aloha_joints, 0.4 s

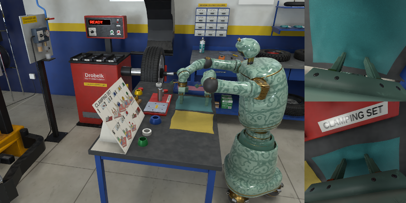R joints 116 -5 -104 57 -104 99 -149, 597 49 13, 0 0 -100, -3 -100 0, 55. L joints 117 24 -97 122 126 -99 126, 412 54 13, 1 0 -100, -3 -100 0, 55. Torso joints 172. Base. Camera 517 1630 723, 17 -89 -41, -98 -19 -1
[2.042, 0.417, -1.698, 2.130, 2.198, -1.732, 2.194, 0.50, 2.031, -0.088, -1.823, 1.001, -1.815, 1.723, -2.592, 0.50, 0.172, 0.000, 0.000, 0.000]

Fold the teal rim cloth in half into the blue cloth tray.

[2.039, 0.412, -1.703, 2.121, 2.202, -1.734, 2.191, 0.48, 2.022, -0.089, -1.821, 0.996, -1.812, 1.717, -2.594, 0.47, 0.171, 0.000, 0.000, 0.000]
